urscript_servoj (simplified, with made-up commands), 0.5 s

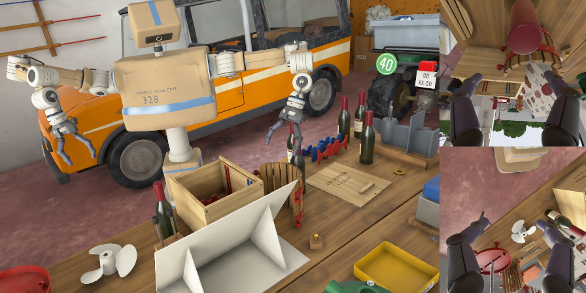R joints 132 51 -124 113 -66 26 72, 372 -298 291, 6 21 -98, 15 97 22, 86, tips 0 -51 146, 0 51 147. L joints 108 81 -106 99 -66 22 -29, 385 424 232, 26 -43 -86, 80 60 -6, 112, tips 0 65 146, 0 -64 147. Torso joints 551. Base. Camera 1391 231 730, -91 -2 -42, 4 99 -14
right: servoj([2.3070, 0.8822, -2.1685, 1.9808, -1.1556, 0.4519, 1.2491])
right: rq_move(82)
right: set_thumb([0.000, -0.051, 0.146])
right: set_index([0.000, 0.051, 0.147])
left: servoj([1.8798, 1.4138, -1.8504, 1.7284, -1.1545, 0.3821, -0.5058])
left: rq_move(29)
left: set_thumb([0.000, 0.065, 0.146])
left: set_index([0.000, -0.064, 0.147])
set_torso([0.551])
set_base([0.000, 0.000, 0.0000])

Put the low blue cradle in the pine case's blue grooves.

right: servoj([2.3057, 0.8798, -2.1689, 1.9784, -1.1554, 0.4517, 1.2487])
right: rq_move(81)
right: set_thumb([0.000, -0.052, 0.146])
right: set_index([0.000, 0.051, 0.146])
left: servoj([1.8218, 1.6184, -1.8205, 1.5844, -1.2460, 0.2309, -0.3989])
left: rq_move(28)
set_base([0.000, 0.000, -0.0003])
